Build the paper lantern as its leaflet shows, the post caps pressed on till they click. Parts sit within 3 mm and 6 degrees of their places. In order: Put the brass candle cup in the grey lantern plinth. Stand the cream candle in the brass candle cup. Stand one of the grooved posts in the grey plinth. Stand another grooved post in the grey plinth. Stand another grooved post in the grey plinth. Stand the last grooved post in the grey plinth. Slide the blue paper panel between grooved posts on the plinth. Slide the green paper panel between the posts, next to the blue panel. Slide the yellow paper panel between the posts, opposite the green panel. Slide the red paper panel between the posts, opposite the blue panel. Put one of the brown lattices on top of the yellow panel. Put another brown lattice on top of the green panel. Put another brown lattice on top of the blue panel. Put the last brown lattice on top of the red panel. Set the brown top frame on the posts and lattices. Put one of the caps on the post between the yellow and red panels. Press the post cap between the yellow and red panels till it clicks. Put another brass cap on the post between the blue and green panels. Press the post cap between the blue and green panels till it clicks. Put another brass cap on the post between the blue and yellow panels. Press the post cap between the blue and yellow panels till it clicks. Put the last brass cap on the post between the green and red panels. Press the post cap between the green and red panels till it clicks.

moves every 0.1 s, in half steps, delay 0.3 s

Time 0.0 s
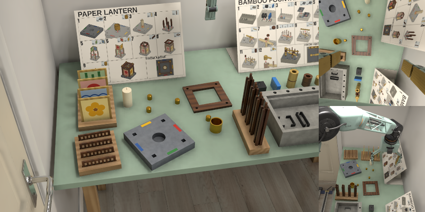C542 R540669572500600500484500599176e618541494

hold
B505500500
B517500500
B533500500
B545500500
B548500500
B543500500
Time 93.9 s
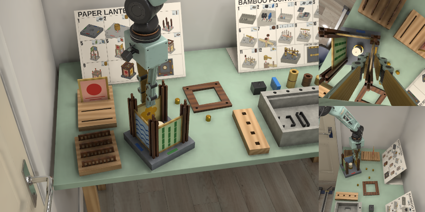C542 R492716505500600500443500582017e567548467

R420480562500502500500
R414488565500512500500
R413494567500522502506
R412498564502530502500
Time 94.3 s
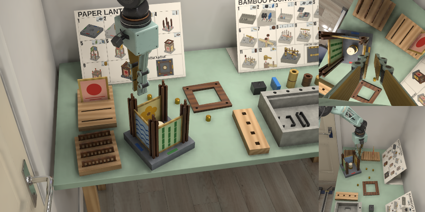C542 R484707511500600500443500582017e566550469

R413502567503534503509
R411508566503534505500
R413514567503534505500
R421520560503530505500
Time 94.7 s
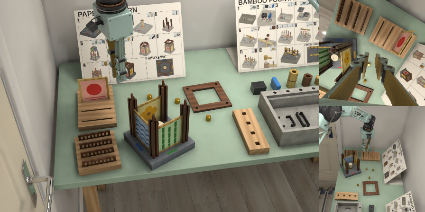C542 R466704525502600499455502589023e556563477

R431526550503522505500
R451534536503512505500
R468536524
R483534511
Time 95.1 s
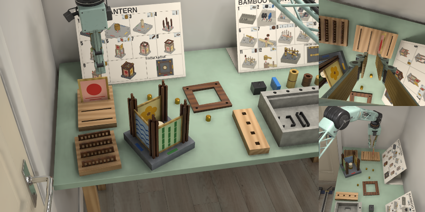C542 R450705537502600499476501597026e545582486

R493522503
R498512500502502502500
R500504500
hold
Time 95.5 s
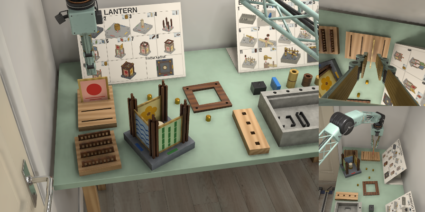C542 R441712544501600499483501599026e539594490

hold
R500508500
R500518500
R500532498
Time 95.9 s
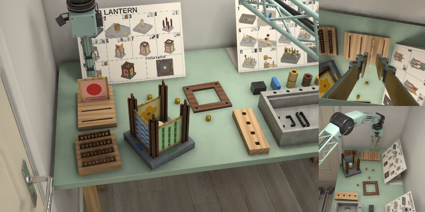C542 R441714544500600500484500599026e539594490

R500540498
R500538500
R500530502
R500520500
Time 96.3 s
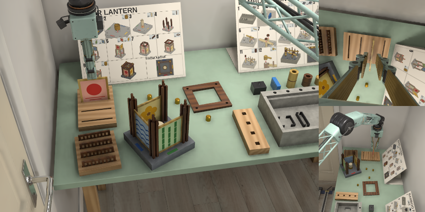C542 R441718544500600500484500599026e538595490

R500514500
hold
R500502500
hold
